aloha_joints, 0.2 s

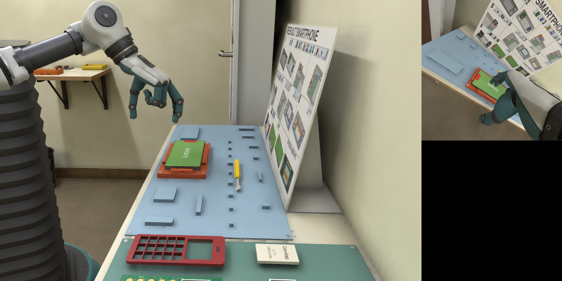R joints -3 39 117 18 -82 41, 417 -409 925, -4 2 -100, 90 -43 -5, 82, tips 15 0 124, 24 95 125, 7 97 126, -10 41 66, -21 39 59. Torso joints 398. Base. Camera 243 -1160 1132, 36 87 -34, 92 -39 0
[-0.048, 0.685, 2.047, 0.316, -1.432, 0.719, 0.85, 0.015, 0.000, 0.124, 0.024, 0.095, 0.125, 0.007, 0.097, 0.126, -0.010, 0.041, 0.066, -0.021, 0.039, 0.059, 0.398, 0.000, 0.000, 0.000]

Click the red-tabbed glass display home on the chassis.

[-0.069, 0.667, 2.138, 0.274, -1.474, 0.751, 0.84, 0.015, -0.001, 0.124, 0.024, 0.095, 0.125, 0.007, 0.095, 0.125, -0.010, 0.041, 0.066, -0.022, 0.039, 0.059, 0.398, 0.000, 0.000, 0.000]
